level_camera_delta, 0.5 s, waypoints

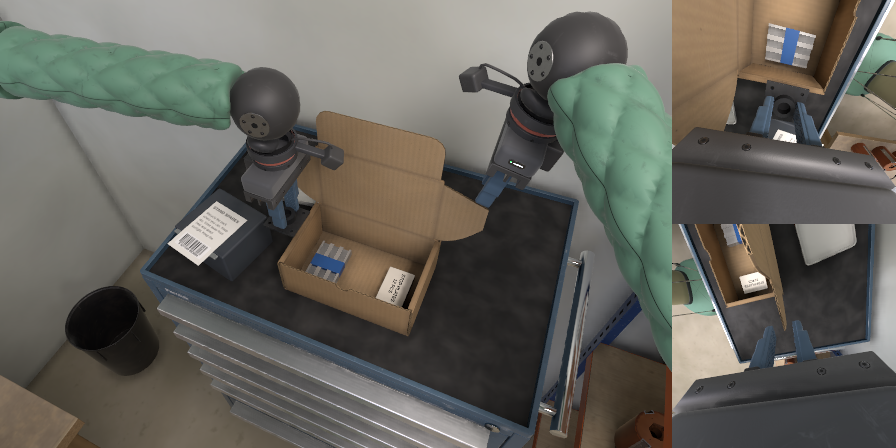R 183 482 438, -19 98 9, 41 0 91, 25. L -108 575 488, -1 100 0, -44 0 -90, 29. Base. Camera 705, -4 78 62, 100 5 0

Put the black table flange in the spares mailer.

R500500499 L617512449500498500490 B500500500
